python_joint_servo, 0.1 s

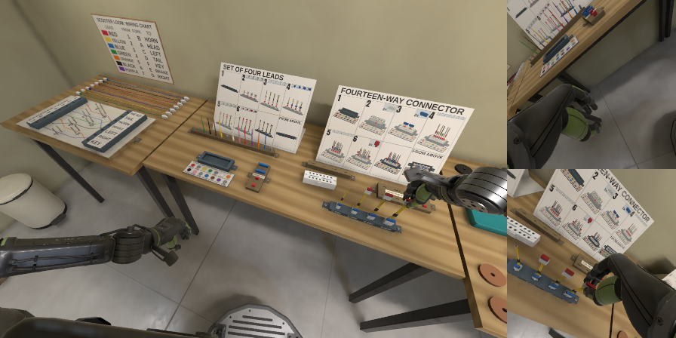R joints 75 82 -90 118 46 -61 68, 446 -393 944, 0 -1 -100, 95 -31 0, 3, tips 14 36 124, 24 55 125, 5 54 125, -10 42 56, -22 42 51. L joints 43 72 -97 117 1 -35 79, 340 277 751, -1 -1 -100, -96 27 1, 24, tips 15 -27 124, 24 -66 125, 6 -66 125, -10 -40 66, -22 -39 59. Torso joints 459. Base. Head 6 49. Camera 99 8 1426, 65 7 -75, 10 -99 0
right.servo_j([1.312, 1.433, -1.566, 2.067, 0.807, -1.056, 1.184])
right.gripper.move(0.003)
right.move_thumb(0.014, 0.036, 0.124)
right.move_index(0.024, 0.055, 0.125)
right.move_middle(0.005, 0.054, 0.125)
right.move_ring(-0.010, 0.042, 0.056)
right.move_little(-0.022, 0.042, 0.051)
left.servo_j([0.747, 1.253, -1.690, 2.038, 0.013, -0.610, 1.382])
left.gripper.move(0.024)
left.move_thumb(0.015, -0.027, 0.124)
left.move_index(0.024, -0.066, 0.125)
left.move_middle(0.006, -0.066, 0.125)
left.move_ring(-0.010, -0.040, 0.066)
left.move_little(-0.022, -0.039, 0.059)
torso.move(0.459)
base.move(0.000, 0.000, 0.000)
head.move(0.104, 0.851)

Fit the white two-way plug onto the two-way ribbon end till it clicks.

right.servo_j([1.325, 1.440, -1.553, 2.073, 0.831, -1.073, 1.167])
right.gripper.move(0.000)
right.move_thumb(0.015, 0.051, 0.119)
right.move_index(0.022, 0.048, 0.123)
right.move_middle(0.006, 0.046, 0.122)
right.move_ring(-0.010, 0.042, 0.057)
left.gripper.move(0.023)
left.move_middle(0.006, -0.065, 0.125)
left.move_little(-0.021, -0.040, 0.059)
